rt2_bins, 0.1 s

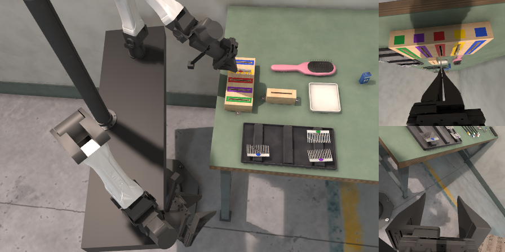R 290 -333 60, 77 20 -61, 51 -76 40, 75. L 418 128 98, 80 -14 -59, 16 99 -1, 1. Camera 319 -657 1085, -6 50 -86, 100 -3 -9

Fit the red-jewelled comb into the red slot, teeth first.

0 128 128 128 128 128 128 0 128 129 126 128 129 129 255
